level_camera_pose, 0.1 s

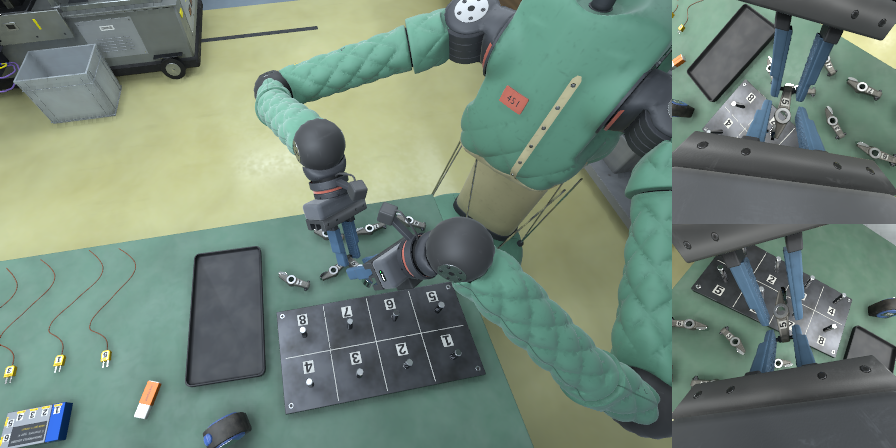R 15 588 290, 24 73 -64, -67 -35 -65, 23. L 39 586 264, -59 78 22, 69 34 63, 34. Camera 723, -1 85 52, 100 1 0
R504647323524573436433465435023 L510646316441578522569534563034

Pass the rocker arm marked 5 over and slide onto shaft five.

R504647323524573436433465435000 L510646316441578522569534564000
